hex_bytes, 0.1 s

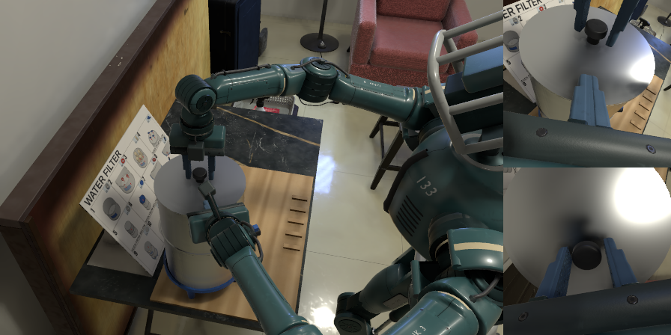R -92 700 722, 0 100 1, 100 1 -3, 39. L -66 710 633, -27 47 84, 95 1 30, 0. Base. Camera 1836, 2 69 73, 100 -3 0

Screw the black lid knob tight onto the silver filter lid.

7FA8017FF8027FE7EFA48800800800800800800FF8800800800
